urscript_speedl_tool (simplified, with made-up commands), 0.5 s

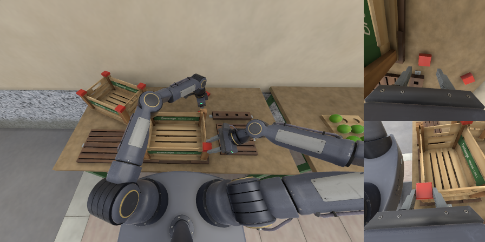R 131 574 238, -66 75 1, 2 1 100, 42. L 134 673 565, 20 98 2, -7 0 100, 64. Base. Camera 747, 0 83 56, 100 0 0

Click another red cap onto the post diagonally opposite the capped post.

right: speedl(in_tool([0.002, 0.002, -0.003, 0.00, 0.01, 0.01]), a=5)
right: rq_move(184)
left: speedl(in_tool([0.000, 0.001, 0.001, 0.00, 0.00, 0.00]), a=5)
left: rq_move(106)
set_base([0.000, 0.000, 0.000])
